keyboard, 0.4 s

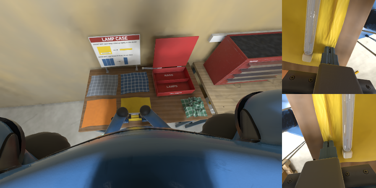R 27 843 189, -1 100 0, -10 0 99, 2. L -124 843 178, 0 100 0, 10 0 -99, 1. Base. Head -6 63. Camera 859, 0 89 46, 100 0 0

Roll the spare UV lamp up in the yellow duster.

R> a1 r12 w5 x1 L> a1 r15 w6 x1
